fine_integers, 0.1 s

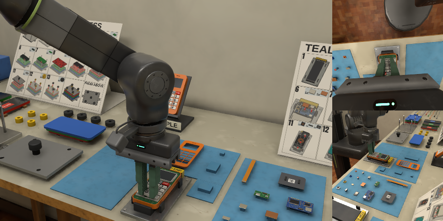R 340 -281 46, 0 0 -100, 4 100 0, 13. Camera -156 -531 454, 84 36 -40, 40 -92 1
33960,-28076,4624,618,31404,5,1308

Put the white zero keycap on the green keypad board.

33964,-28087,4645,619,31390,-16,2808
